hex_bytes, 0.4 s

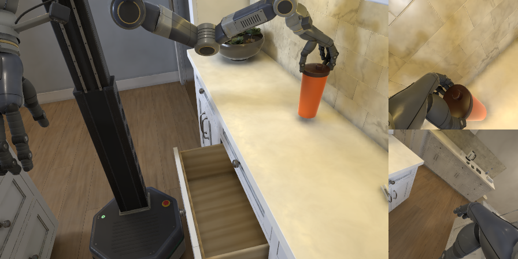R -286 244 345, 0 100 0, 19 0 -98, 96, tips 15 -12 123, 21 106 124, 4 106 125, -13 107 122, -28 104 102. L 363 378 828, 0 100 1, -100 0 -2, 75, tips 15 -4 124, 21 -94 125, 4 -94 125, -12 -87 122, -27 -88 110. Camera 1498, -5 58 81, 100 9 0

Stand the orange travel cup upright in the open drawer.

8008008008008008000008008008008008008008008008008008008008008008009E6C3F7F77F980E91E5F0800800800800800800800800800800800800800800800
